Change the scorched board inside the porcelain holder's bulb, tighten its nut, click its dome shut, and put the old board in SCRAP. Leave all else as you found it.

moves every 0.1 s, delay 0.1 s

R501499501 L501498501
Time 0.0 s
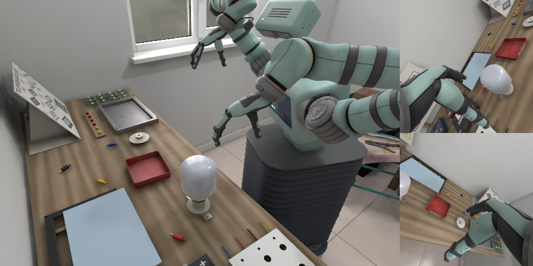C533 R509564444500600500402500481081t513490603i518589604m503590605e523527523 L523582366500600500598500519081t513510603i518411604m503410605e616543344

B501505504
B502517515
B503532529
B504544540
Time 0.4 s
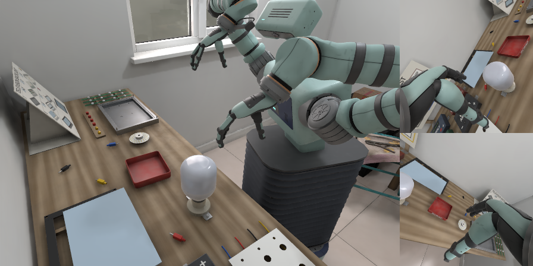C533 R510564438501600499402500478081t513490603i518589604m503590605e522527517 L526581360500600499597500522081t513510603i518411604m503410605e618543341

B504550545
R503498496 B504551546
B504545541
B504534531
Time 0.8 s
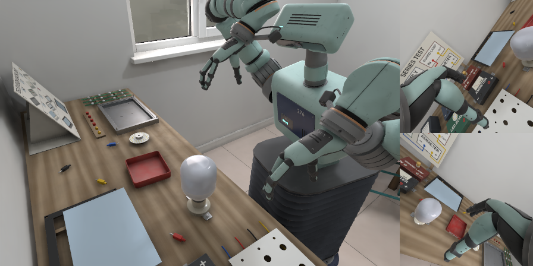C533 R518564399500600501406501465081t513490603i518589604m503590605e519527485 L544583324500600501594500535081t513510603i518411604m503410605e637543322

B502519517
hold
hold
hold
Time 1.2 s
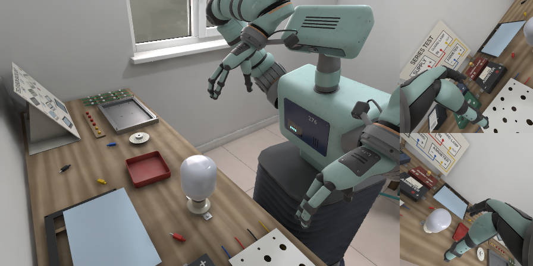C533 R521564390500600500408500461081t513490603i518589604m503590605e518527471 L551582316500600500592500539081t513510603i518411604m503410605e646543315

hold
hold
hold
hold
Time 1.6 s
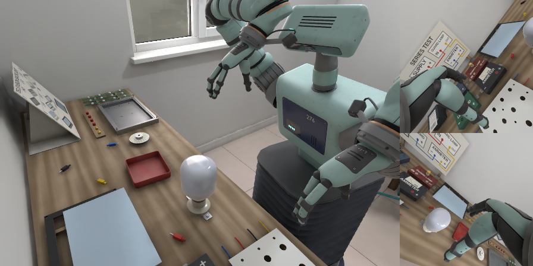C533 R521564389500600501408500461081t513490603i518589604m503590605e518527470 L551582316500600501592500539081t513510603i518411604m503410605e646543315

hold
hold
hold
Lt500501500i500499500
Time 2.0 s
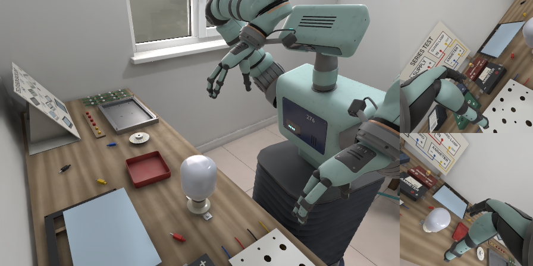C533 R521564390500600500408500461081t513490603i518589604m503590605e518527470 L551582317500600500592500539081t513510603i518411604m503410605e646543315

Lt500506498i500493497m500496498
Lt499513493i500490494m500489494
Lt500517489i500483489m500484490
Lt500515488i500484488m500484488
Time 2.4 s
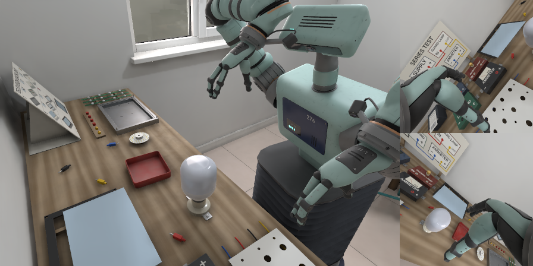C533 R521564390500600500408500461081t513490603i518589604m503590605e518527470 L551582316500600500592500539081t512519600i518405602m503404602e646543315

Lt501510491m500489491
Lt500505495i500496494m500493494
Li500497496m500497498
hold
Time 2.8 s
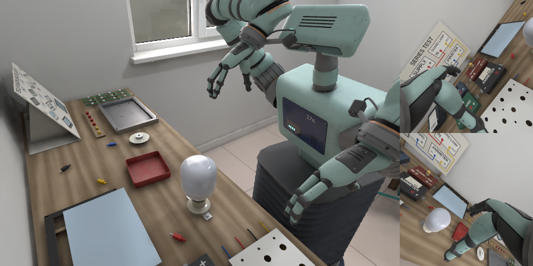C533 R521564390500600500408500461081t513490603i518589604m503590605e518527470 L551582316500600500592500539081t513531589i518392591m503390591e646543315

Le497507492
Le493518480
Le490525473
Le488526474
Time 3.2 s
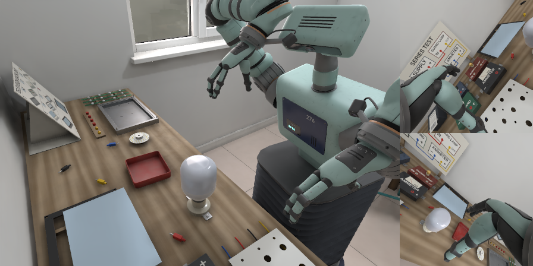C533 R521564390500600500408500461081t513490603i518589604m503590605e518527470 L551582316500600501592500539081t513531589i518390590m503389591e645547311

Le488523478
Le489519483
Le491512489
hold
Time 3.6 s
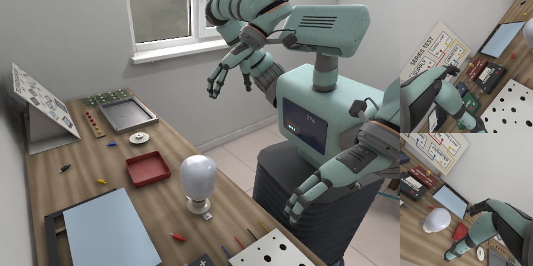C533 R521564390500600500408500461081t513490603i518589604m503590605e518527470 L551582316500600501592500539081t513531589i518390590m503389591e641556302

hold
hold
R498499507500503500500 L496500507500501500500t500498502
R495499515500506500500 L490502514500502500500t500491506i500506504m500504502
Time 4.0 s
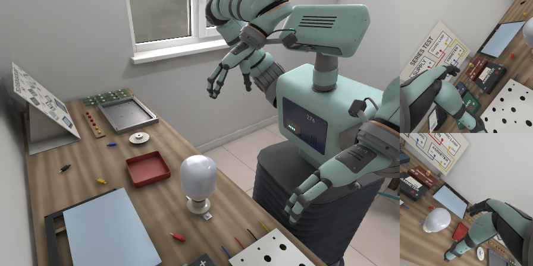C533 R521564390500600500408500462081t513490603i518589604m503590605e518527470 L551582317500600500592500539081t513531589i518390590m503389591e640557301

R490498524500509500500 L482506523500503500500t500498502i500502502m500503502
R487498532500513500500 L475509530500505500500t500492505i500506504m500504502e436532475
R484499537500516500500 L470510536500506500500t501477511i499516508m500510504e432523486
R484499540500517500500 L469509541499506500500t500499500i500502501m500501500e432514496
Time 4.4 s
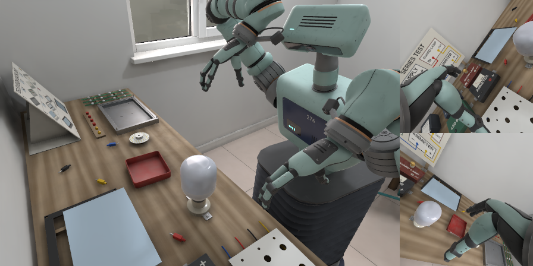C533 R516564401500600500403500477081t513490603i518589604m503590605e519527478 L541586327500600501594499534081t513525594i518395593m503393593e620568291

R485498541500517500500e501506527 L469510542499506501500t500490505i500508504m500505502e436512503
R485498541501517501500e499508525 L469510541500506501500t500514492i501491495m500495499e441511509
R484498541501517501500 L469511539501506500500e444510514
R484499540501517500500 L469511539501507500500i500492496e448510518
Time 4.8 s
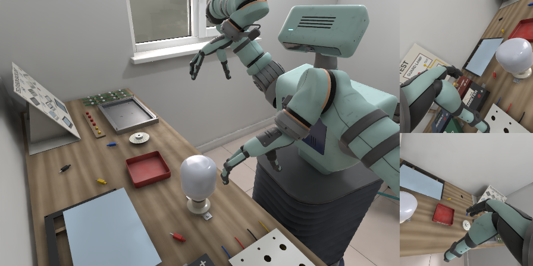C533 R508564419500600500400500503081t513490603i518589604m503590605e520529490 L527591345500600500597500525081t513521597i518399595m503396595e592573292

R484499540500517500500 L469511540500507501500e451512521
R485498540500517500500 L469511539500506501500e454514524
R486498538501516500500 L468512538501506501500e457517527
R487499534501514500500 L469514537501506501500e462519527
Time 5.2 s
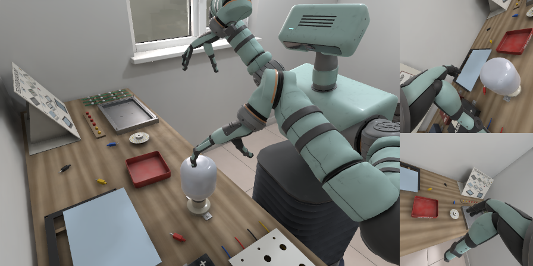C533 R501564436501600499404501529081t513490603i518589604m503590605e523532503 L512596362500600499599500515081t513528592i518393593m503393594e570577302

R490499525501511501500 L476518529501506501500e471523523
R494498516501508501500 L483522521501507500500e482528515
R498498507 L491526511501507500500e491532509
L497527504500506501500
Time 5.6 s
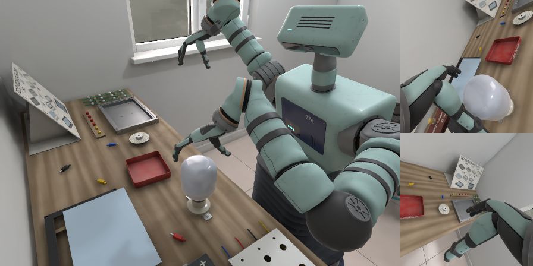C533 R497564447500600500410500543081t513490603i518589604m503590605e526534509 L502606375501600500600499505081t513528592i518393593m503393594e556585312

L500523501500505501500
L501517500500504501500
L501509499
L501502500501501500500
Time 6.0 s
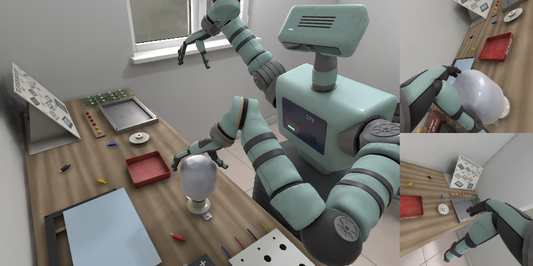C533 R497564446500600500410500543081t513490603i518589604m503590605e526534509 L502615375500600499600500498081t513528592i518393593m503393594e557596312

hold
L501498500500500500500
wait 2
R502497500 L502498499
R503497500 L503497499
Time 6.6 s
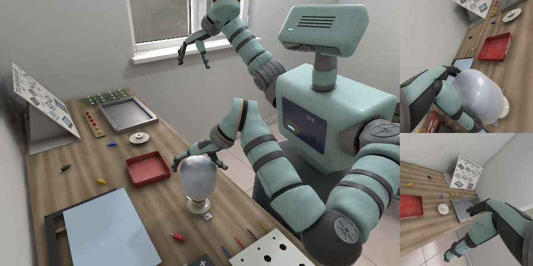C533 R497564446500600500410500543081t513490603i518589604m503590605e526534509 L501616375500600500600500498081t513528592i518393593m503393594e557597312

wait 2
R501498500
hold
L500499500t500498502i500502501m500501500
L499500500t500489507i500509505m500505502
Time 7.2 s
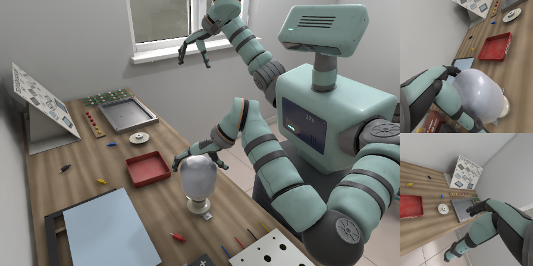C533 R497564446500600500410500543081t513490603i518589604m503590605e526534509 L502615375500600500600500498081t513528592i518393593m503393594e557597312

L498501501t500496503i500505503m500504503
Lt500494505i500508506m500509507
L501499500t500494504i500509506m500510507
Lt500503499i500510507m500511508
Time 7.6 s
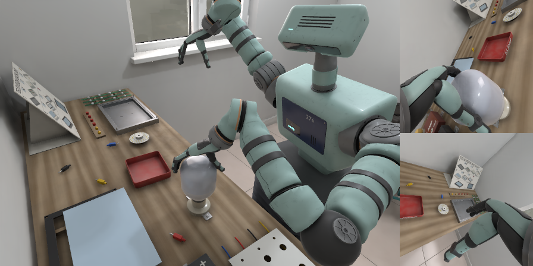C533 R497564446500600500410500543081t513490603i518589604m503590605e526534509 L501616375500600500600500498081t513523596i518400597m503398597e557598312

Lt500507494i500511506m500512505
Lt500498500i500505502m500502500
Lt501474509i499520505m500509500
Lt503453510i499533504m500516500
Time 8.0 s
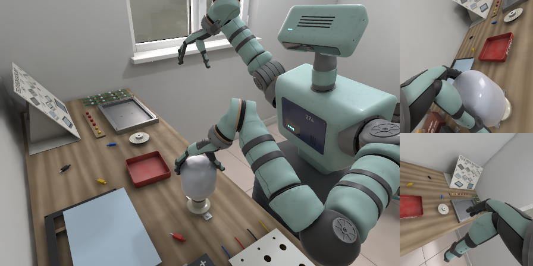C533 R497564447500600500410500543081t513490603i518589604m503590605e526534509 L500616375500600500600500498081t513525596i518405602m503407604e557597312

Lt505447503i499538502m500520501
Lt504449501i499540502m501522501
Lt503447499i499542502m501524502
hold
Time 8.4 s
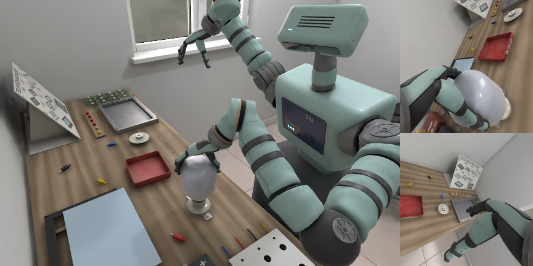C533 R497564446500600500410500543081t513490603i518589604m503590605e526534509 L500616375500600500600500498081t513513601i518408602m503408603e557597312

hold
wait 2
L503497500
L503493500
L503489501
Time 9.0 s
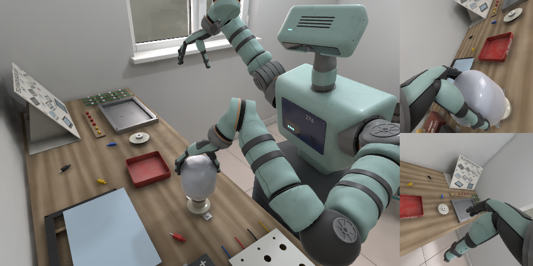C533 R497564446500600500410500543081t513490603i518589604m503590605e526534509 L500616375501600500600499498081t513513602i518408602m503408604e557597312

L503485501
L503482500
L502482500
L500483500t500449497i498541500e497492502
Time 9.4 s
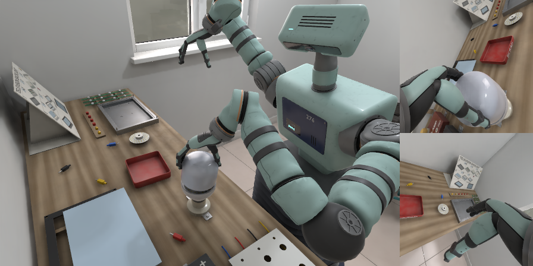C533 R497564447500600500410500543081t513490603i518589604m503590605e526534509 L501610375500600500600500498081t515512603i518410603m503410604e556593312

L500486500e497495503
L501491500
L502495500
hold
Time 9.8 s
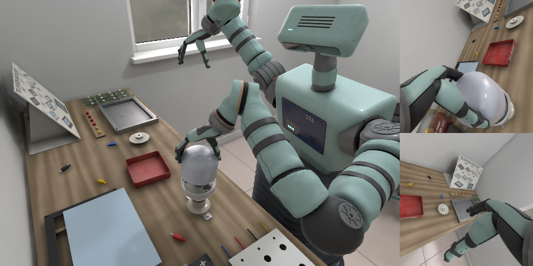C533 R497564446500600500410500543081t513490603i518589604m503590605e526534509 L501605375500600500600500498081t514512602i518411603m503411605e556589313

hold
L505499494t500452499i499538501m502520500
L510499486t499459500i499533502m502517500
L517498476t498464502i499530503m502516501
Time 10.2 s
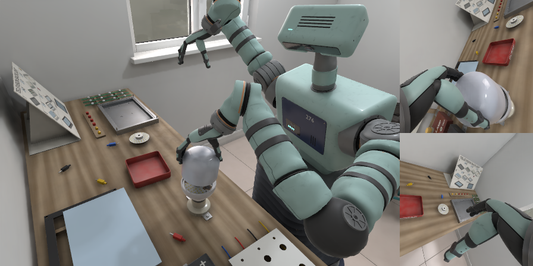C533 R497564447500600500410500543081t513490603i518589604m503590605e526534509 L502605373500600500600500498081t513512603i519411603m503411605e556589312

R502499498500501500500t500502501i500498501m500497500 L523498468t498468502i498529503m502515501
R503502492500503500500t500508501i500492501m500492500 L527498463t498471502i498529503e535507473
R503507485500506500500t500511501i500489501m500488500 L529499459t499473503i498528504m501515501e541508473
R502513475500511500500t500512500i500488500m500488500 L529499457t499475503e545507475
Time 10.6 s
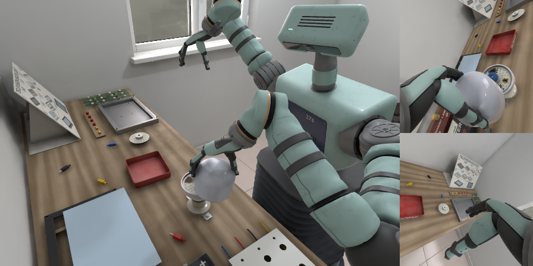C533 R497565444500600500411500546077t513494604i518583606m503585605e525533508 L512605359499600500600501498081t512511603i519410603m504409604e569591301

R502519466500515500500t500512500i500489500m500488500 L529499457t499476503i497527504e548506478
R503522461500517500500t500503500i500499500m500499500 L529499458t499477503m501514501e551504481
R504523460500518500500t500515500i500491500m500494500 L529499458i497526503e553503485
R504523460499518500500t500504500i500496500 L529498458t500477503e554502489
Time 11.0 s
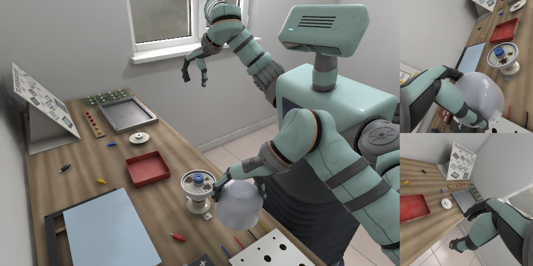C533 R498574429500600501424500565056t513505605i518574606m503574605e518530490 L524605340499600500600501498081t512512602i518410603m503410604e591593291

R503523460499518500500t500503500e488505446 L529498459t500478503e553502494
R503523460499518500500t500507499i500495499m500496499e494506446 L527498462e548503499
R504523461499518501500t500499500i500500499m500499500e496509447 L525498466e539506501
R503524461500518501500i500501500e499513448 L519499475
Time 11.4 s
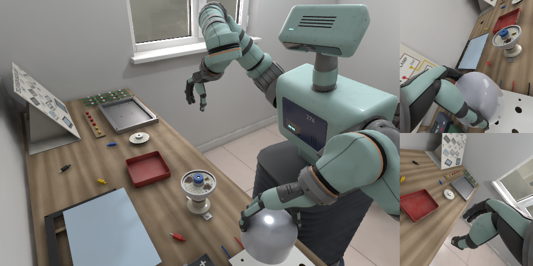C533 R499585410500600500446500584041t513514604i518567605m504568605e513532466 L536605322499600501600501498081t512512602i518410603m503410604e615594288

R502524461499517500500e501517448 L512499484
R502524461499517500500e505519450 L505499492
R502523461499518500500e507523449
R502523462499518500500 Lt500479503
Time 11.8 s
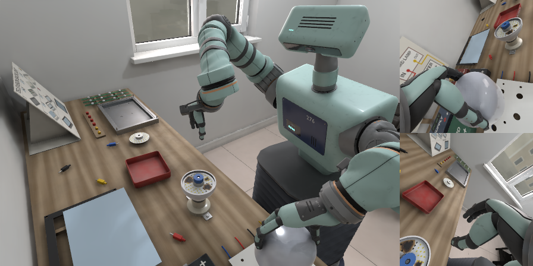C533 R500597391500600501471499596046t513511605i518569605m504569605e515538443 L540605316500600500600500498081t512512602i518410603m503410604e623597288

R502524466499518501500
R502524475499518501500e508528467
R501523484498518501500e504525476 L501498502
R500521491499518500500e500526484
